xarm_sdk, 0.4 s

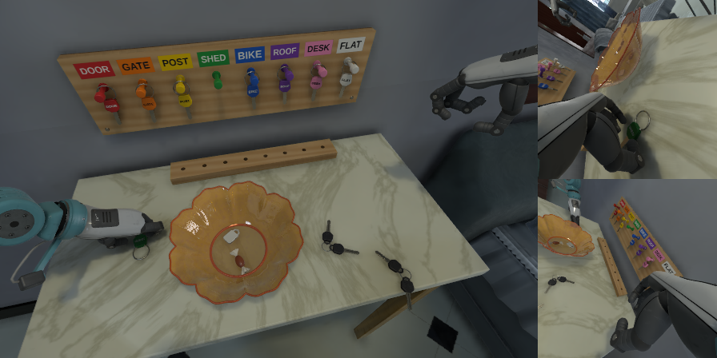R 448 -402 238, 0 0 -100, 80 60 0, 20, tips 17 22 106, 17 72 108, 6 43 74. L 493 194 9, 24 3 -97, -14 99 0, 20, tips 17 -22 107, 17 -72 108, 6 -43 74. Base. Head -13 49. Camera 175 -17 504, 64 -14 -75, -22 -98 0
right.set_servo_cartesian([447.5, -401.8, 237.6, 179.9, -0.1, 127.0])
right.set_gripper_position(179)
right.move_thumb(16.9, 22.4, 106.3)
right.move_index(16.6, 71.8, 108.2)
right.move_middle(6.1, 43.4, 74.1)
left.set_servo_cartesian([493.1, 194.4, 9.0, -180.0, 14.1, -171.9])
left.set_gripper_position(181)
left.move_thumb(16.8, -22.1, 106.9)
left.move_index(16.7, -71.7, 108.1)
left.move_middle(6.3, -43.4, 74.2)
base.move(0.0, 0.0, 0.0)
head.move(-12.6, 48.9)

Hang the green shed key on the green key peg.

right.set_servo_cartesian([447.5, -402.0, 237.6, 179.9, -0.1, 127.0])
right.move_thumb(16.6, 22.4, 106.3)
right.move_index(16.5, 71.8, 108.1)
right.move_middle(6.1, 43.4, 73.6)
left.set_servo_cartesian([493.6, 194.1, -3.2, -179.9, 14.2, -171.9])
left.set_gripper_position(95)
left.move_thumb(17.8, -27.0, 106.9)
left.move_index(18.4, -61.0, 108.2)
left.move_middle(6.3, -43.4, 74.3)
